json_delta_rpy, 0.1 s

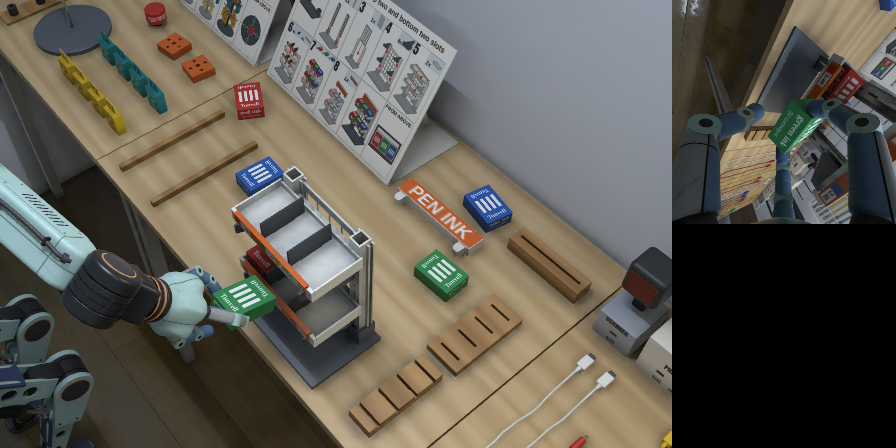R 305 -585 1036, 57 1 -82, 82 -1 57, 54, tips 0 -32 147, 33 17 147, -32 17 147. Base. Camera 44 -1198 2062, 39 48 -79, 77 -64 -1

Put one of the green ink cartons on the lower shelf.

{"arm": {"position": {"x": 1.3, "y": -0.1, "z": -0.8}, "rotation": {"roll": 0.0, "pitch": 0.0, "yaw": 0.3}, "grip": 0.28, "index": {"index_x": 0.0, "index_y": 0.1, "index_z": -1.0}, "middle": {"middle_x": 0.0, "middle_y": 1.0, "middle_z": 0.0}}}
